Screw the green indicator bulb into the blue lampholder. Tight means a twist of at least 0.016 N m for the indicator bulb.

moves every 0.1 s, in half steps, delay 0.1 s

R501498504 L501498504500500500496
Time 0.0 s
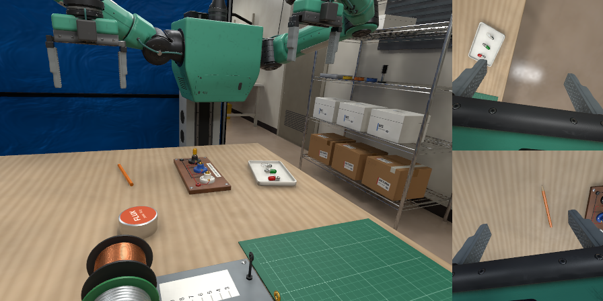C518 R433516395501600500589499545110e366445459 L552498426501600500590499544110e607459499

L498502501502498501500
L495508497505494503489
L491520490510488505500
L485532484516482510487
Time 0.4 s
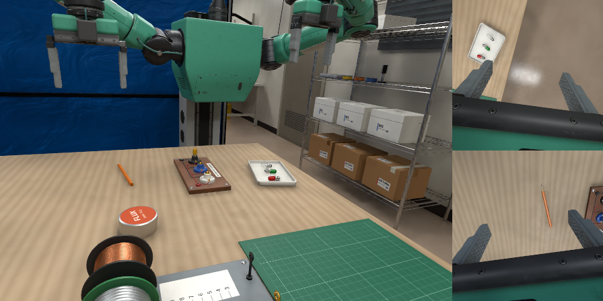C518 R433516395501600500589499545110e366445459 L552499425499600503588499547095e606460498

L479542479519478513500
L478546475519476515487
L478548475519474515500
L476548476520474517487
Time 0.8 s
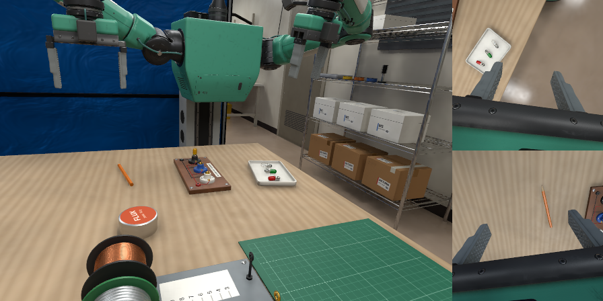C518 R433516395501600500589499545110e366445459 L547508420488598516580500560069e601466492

L475546474520474519500
L477548473518474520488
L477548473516474520500
L478548475515474521495
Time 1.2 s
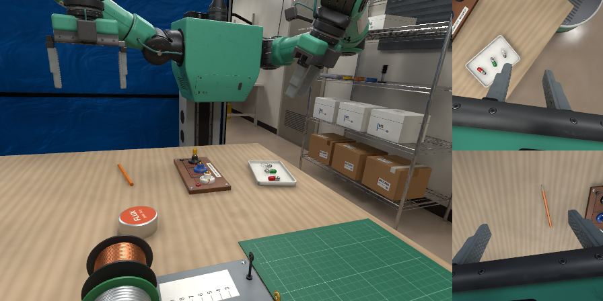C518 R433516395501600500589499545110e366445459 L542518414472592526567499574044e594476486

L478546475515474521500
L478546475515474523500
L478546475513472523500
L478548475511472524500
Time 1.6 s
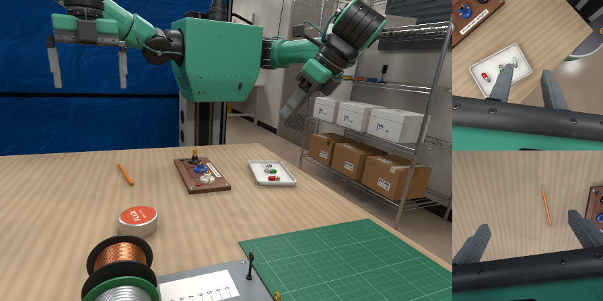C518 R433516395501600500589499545110e366445459 L538529408453583529552499586039e589486482

L480548475511474524500
L480548475509474524497
L480546477507474525500
L484548480507474523500
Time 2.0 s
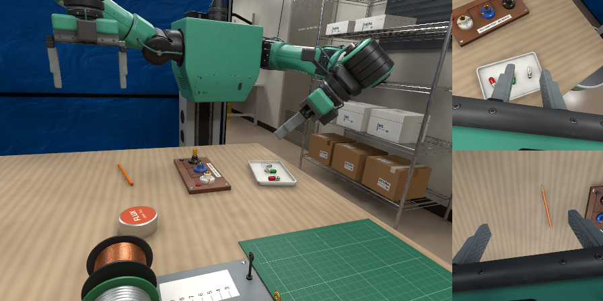C518 R433516395501600500589499545110e366445459 L533539402434571524534500594036e585497480

L489546484504478522500
L493544492503482518500
L499536498502486514500
L501524502500490508500
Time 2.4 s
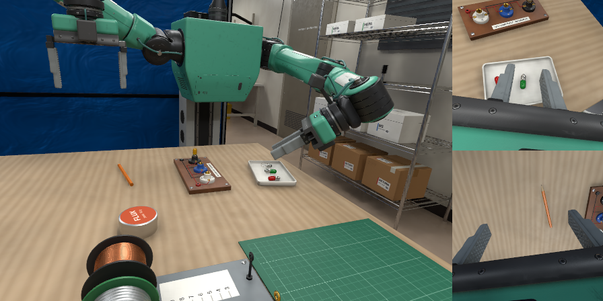C518 R433516395501600500589499545110e366445459 L531549398422560516520500598036e584507482

L501512504499494504500
hold
hold
hold
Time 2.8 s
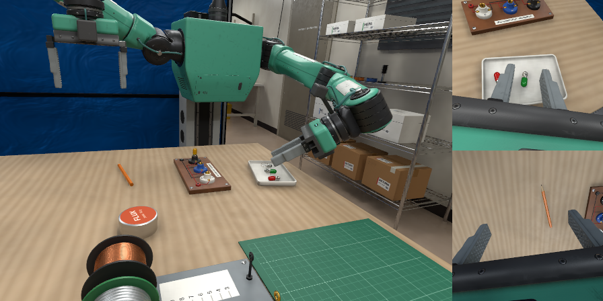C518 R433516395501600500589499545110e366445459 L531551398419558513517500599036e586511483

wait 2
L500496506
hold
L502496506
hold
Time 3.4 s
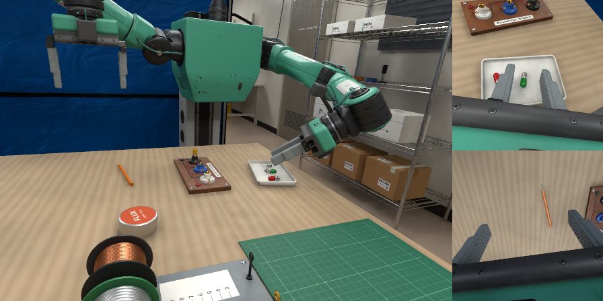C518 R433516395501600500589499545110e366445459 L531551399419558513517500599036e587511484

hold
L501498504500500500495
L501502504
L499506502500500500492
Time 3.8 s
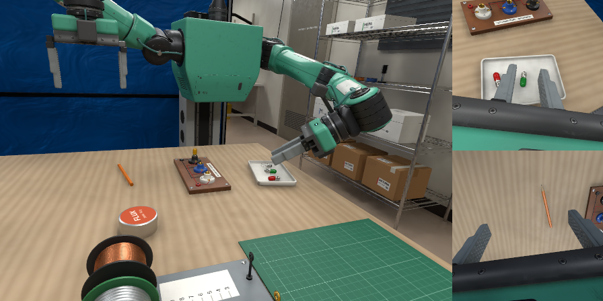C518 R433516395501600500589499545110e366445459 L531551399419558513517500599031e587511484

L499508502
L499508502501500502494
L499510502
L498510501
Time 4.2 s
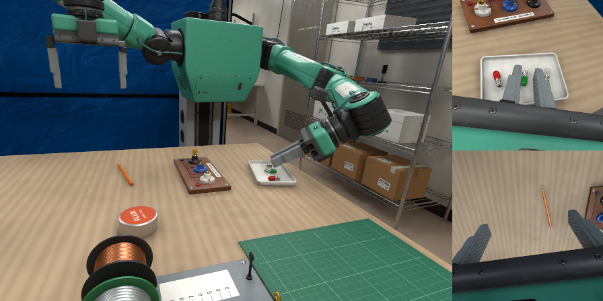C518 R433516395501600500589499545110e366445459 L531553398419557514517500599017e586512483

L499510502
L499508502
L501508504500498500500
L501508504
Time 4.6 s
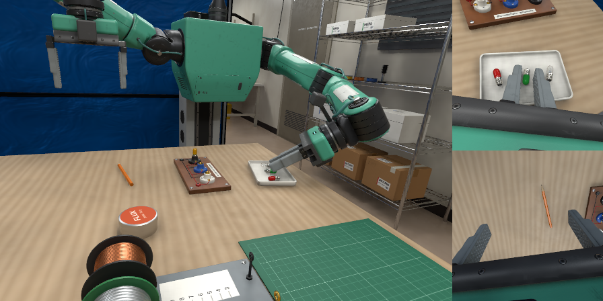C518 R433516395501600500589499545110e366445459 L530556398419557514517500599017e584513483

L503508503
L501506504
L499504504
L499504504
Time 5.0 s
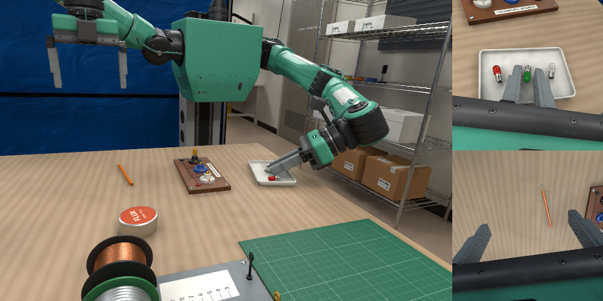C518 R433516395501600500589499545110e366445459 L530558398419557513516500599017e583514483

L501506504
L501498504
hold
hold
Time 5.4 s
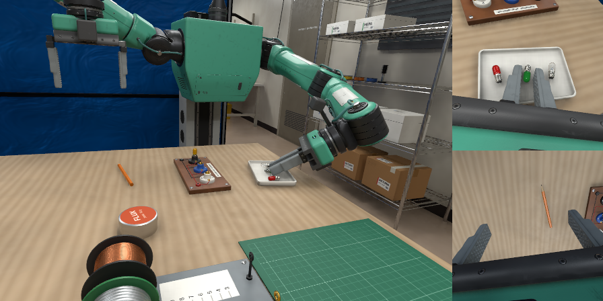C518 R433516395501600500589499545110e366445459 L530558398419557513516500599017e583514483

hold
hold
hold
L501498504500500500489
hold
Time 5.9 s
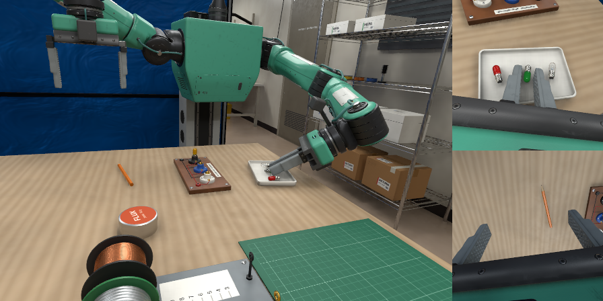C518 R433516395501600500589499545110e366445459 L530558398419557513516500599016e583514483

L499496504
hold
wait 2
L501496504
L501492504
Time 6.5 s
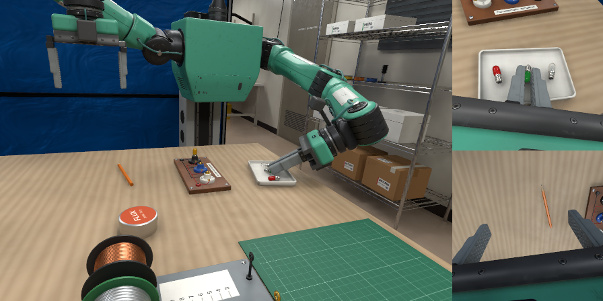C518 R433516395501600500589499545110e366445459 L530558398419557513516500599009e583514483

L501486504499502498500
L497476505498506494500
L493470504497512489500
L489468503495518483500
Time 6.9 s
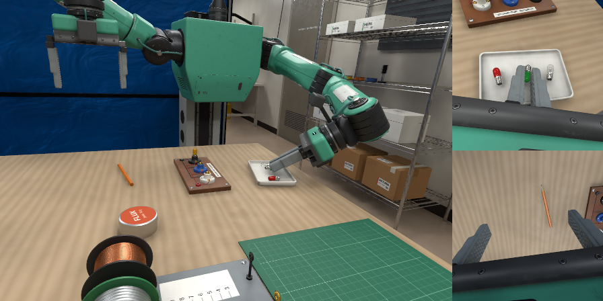C518 R433516395501600500589499545110e366445459 L530555398420558515518500598009e583513483

L487468504493524477500
L485468505493526475500
L485470505492528473500
L485472505490528474500
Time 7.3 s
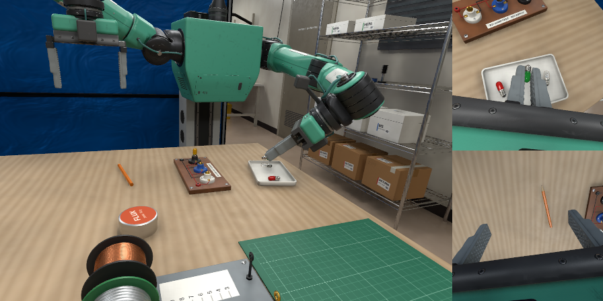C518 R432516395501600500589499545110e366445459 L527549398432570523533500595009e576504478

L483472505488528474500
L481478506486528475500
L478482504485528477500
L473488502485528477500
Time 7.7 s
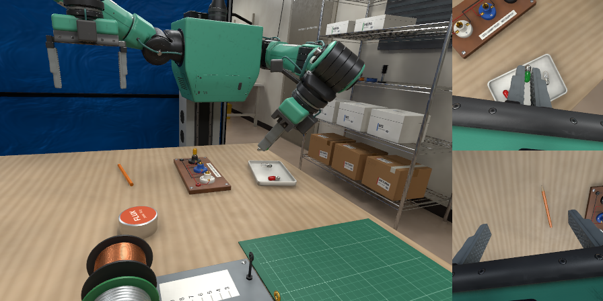C518 R433516395501600500589499545110e366445459 L524544398452583529551500586009e566495474

L470492503483528478500
L467496502483528478500
L470498503482526480500
L467496502480526481500
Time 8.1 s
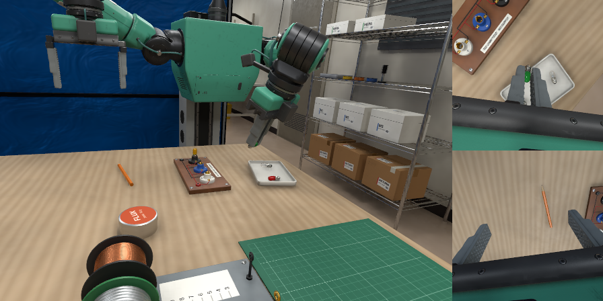C518 R432516395501600500589499545110e366445459 L518543397472592526567499574009e558490473

L471496500478528482500
L469496501478528484500
L469496501478528484500
L466496500477528486500
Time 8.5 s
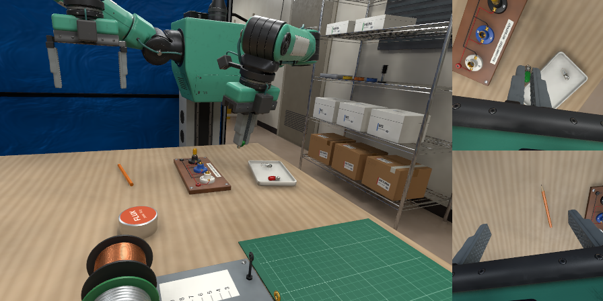C518 R433516395501600500589499545110e366445459 L511543397489598516581500559009e556486473

L466496500475528487500
L468494499476526488500
L471494500476526488500
L470496498474528491500
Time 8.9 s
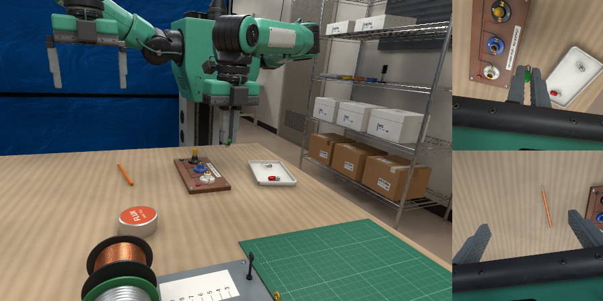C518 R433516395501600500589499545110e366444459 L504542396500600500591500542009e556482473

L468496499473528493500
L468496499473528493500
L470496498473528493500
L472498498474528495500
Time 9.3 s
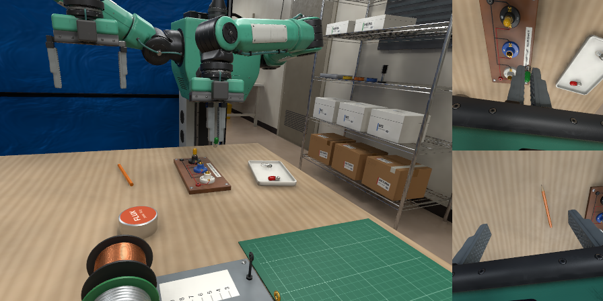C518 R433516395501600500589499545110e366444459 L497542395505598481597500523009e558478474

L474502497472526498500
L481508499473526500500
L487512500473528500500
L494516500473526500500
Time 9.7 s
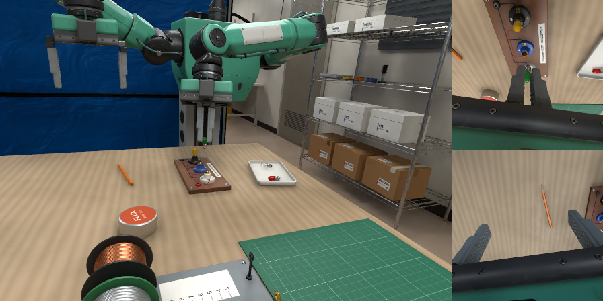C518 R433516395501600500589499545110e366444459 L492543394501592462600500503009e561476474

L494518500475524501500
L496514501482518503500
L497508503489512503500
L499502502494506502500
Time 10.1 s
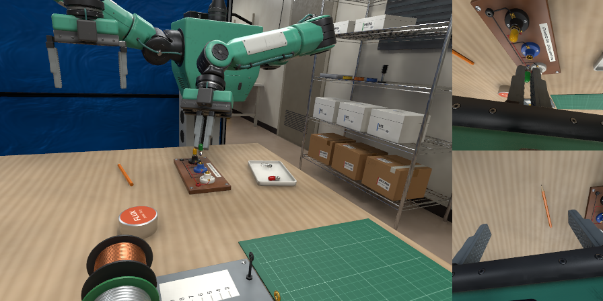C518 R433516395501600500589499545110e366444459 L490547394493585447599500486009e567477475

hold
hold
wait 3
L502498501
hold
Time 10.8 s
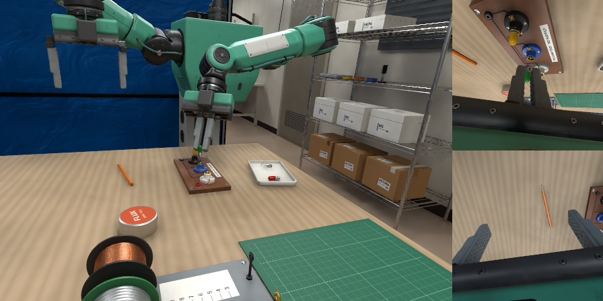C518 R433516395501600500589499545110e366445459 L490547394491583446599500483009e568478475

hold
hold
L501500502
L502502501
L502506501
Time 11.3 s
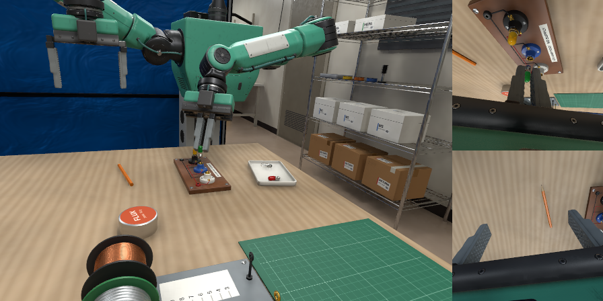C518 R433516395501600500589499545110e366444459 L490548393491583446599500483009e568478475

L504508501
L502508501
L502506501
L501506502
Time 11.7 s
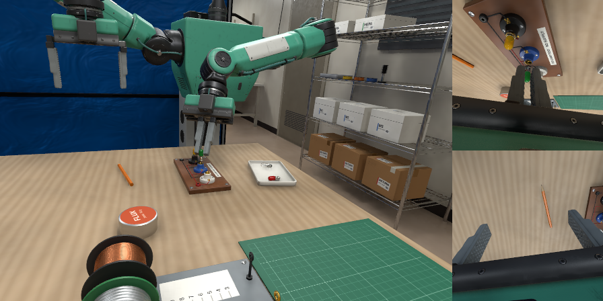C518 R433516395501600500589499545110e366444459 L491550393491583446599500483009e569479475

L501506502
L501504502
L501504504
L503504503
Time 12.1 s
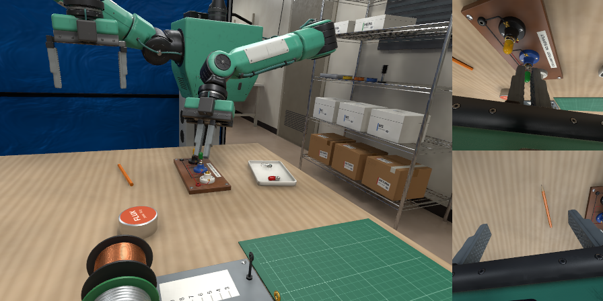C518 R433516395501600500589499545110e366444459 L491551393491583446599500483009e568480475

L503504503
L502506501
L501498502
hold
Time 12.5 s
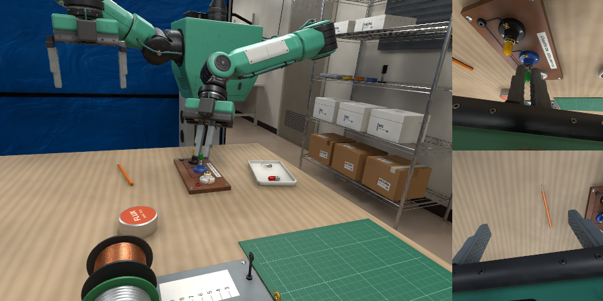C518 R433516395501600500589499545110e366444459 L491551393491583445599500483009e568480475

hold
hold
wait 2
L502498501500500500521
hold
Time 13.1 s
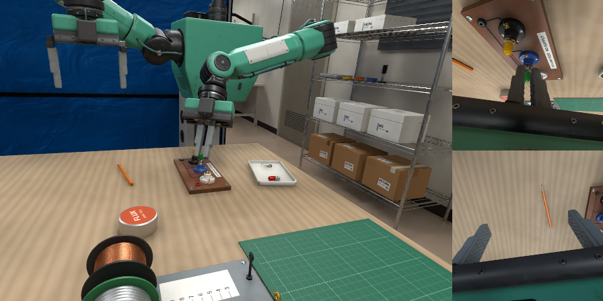C518 R433516395501600500589499545110e366444459 L491551393491583446599500483009e568480475

hold
hold
R505498503500492500497 L500492508
R513500502500480500500 L502484512
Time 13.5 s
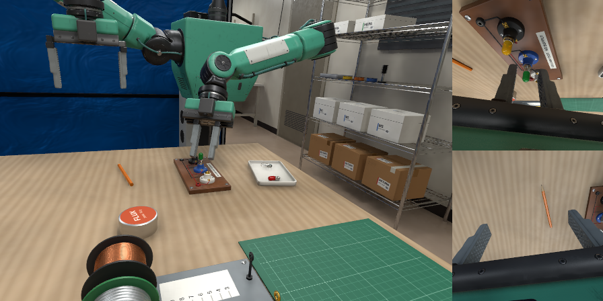C518 R433516395501600500589499545110e366445459 L491551393491584446599500483030e568480475

R526504503500460500491 L509470522
R540510503500436500500 L519458536
R552512501500418500491 L534448550
R559512501500408500500 L550446562
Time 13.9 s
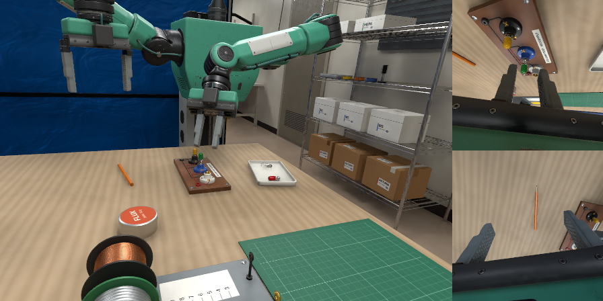C518 R439518395501600501568499573090e369444456 L493545398491583446599500483030e572476477

R561514501500406500491 L565446570
R561514501500404500500 L573448576
R559514501499404498490 L577450577
R559514501499404498500 L577450577
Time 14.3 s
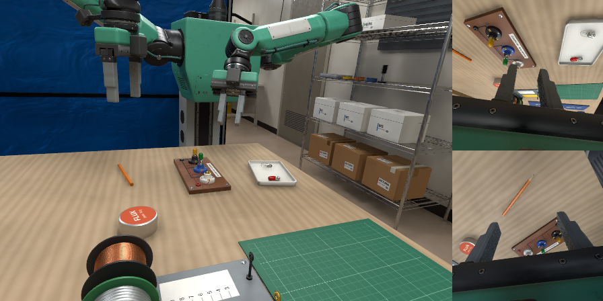C518 R451521394500600501506499600071e377444448 L507534412491583445599500483030e588466484

R559514501500404500491 L577450575
R559514501500404500500 L574450574
R559514501499406498491 L563458563
R559514501499406498500 L545470545
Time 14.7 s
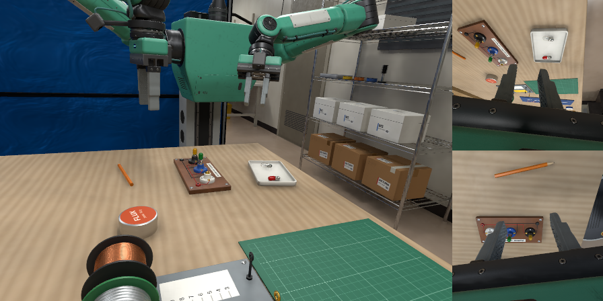C518 R463524394499600501441499581053e386445441 L522524427491583445599500483030e605459498

R558514499499406498491 L525484528e523486527
R556516500500406500500 L512492513
R550516500500414500495 L504498505499500498500
R542516502499428498500
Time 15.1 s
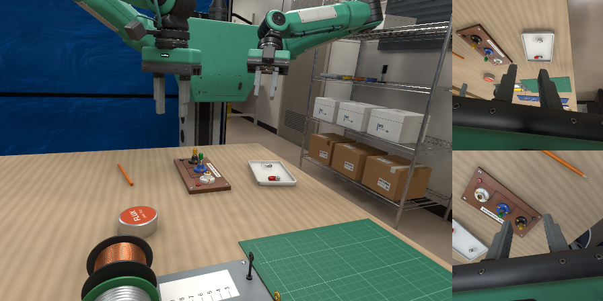C518 R475528393499600500403499526038e395447435 L527521432491583446599500483030e612456504

R532514503499442498500 L501498502
R524516503500452500500
R521518502500458500495
R519518501499460498500
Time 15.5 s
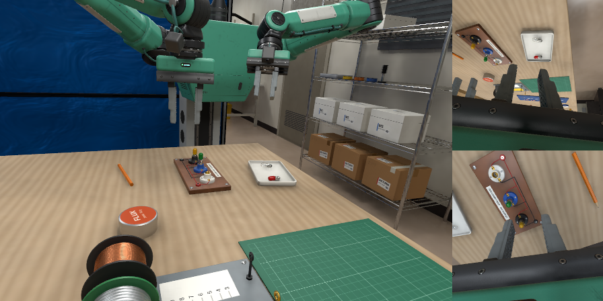C518 R482532393499600500401499485033e401450431 L527521432491583445599499483030e611455504

R520518503499460498500
R520516503500460500500
R520518503500462500496
R517518501500462500500
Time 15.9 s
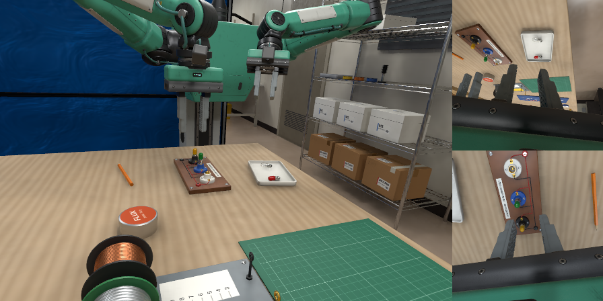C518 R486536393500600500410500457029e404452429 L527521432491583445599499483030e611455504

R518518503500462500500
R518518503500462500500
R516526504499468498497
R511536503499476498500
